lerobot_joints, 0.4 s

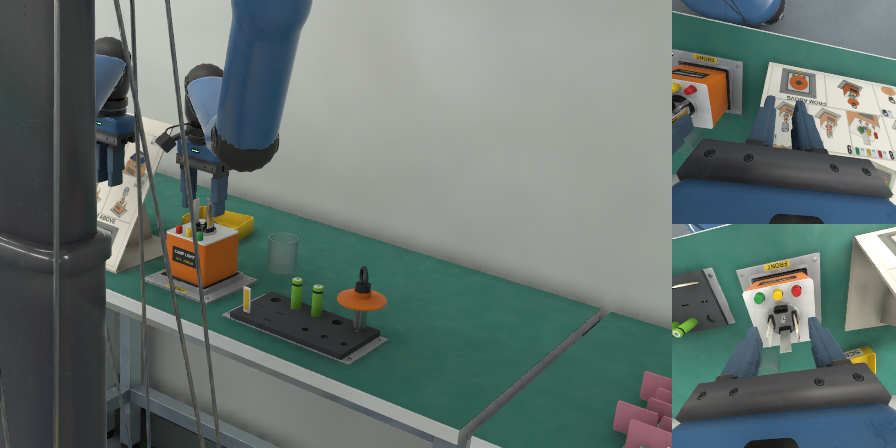R joints -50 20 78 0 -98 51, 391 151 154, 0 0 -100, 3 100 0, 60. L joints 24 -12 121 0 -109 -26, 331 328 180, 0 0 -100, 4 100 0, 24. Torso joints 832. Base. Camera -966 -957 765, 80 49 -34, 54 -84 7
{"right_j1.pos": -49.6, "right_j2.pos": 20.3, "right_j3.pos": 78.0, "right_j4.pos": 0.0, "right_j5.pos": -98.1, "right_j6.pos": 51.5, "right_grip.pos": 63, "left_j1.pos": 24.0, "left_j2.pos": -11.6, "left_j3.pos": 121.0, "left_j4.pos": -0.1, "left_j5.pos": -109.4, "left_j6.pos": -26.2, "left_grip.pos": 25, "t1.pos": 831.9, "forward.pos": 0.0, "left.pos": 0.0, "turn_left.pos": 0.0}

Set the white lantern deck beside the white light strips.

{"right_j1.pos": -49.6, "right_j2.pos": 20.3, "right_j3.pos": 71.8, "right_j4.pos": 0.0, "right_j5.pos": -92.0, "right_j6.pos": 51.3, "right_grip.pos": 63, "left_j1.pos": 24.1, "left_j2.pos": -11.6, "left_j3.pos": 121.0, "left_j4.pos": -0.1, "left_j5.pos": -109.4, "left_j6.pos": -26.2, "left_grip.pos": 25, "t1.pos": 831.9, "forward.pos": 0.1, "left.pos": 0.1, "turn_left.pos": 0.0}
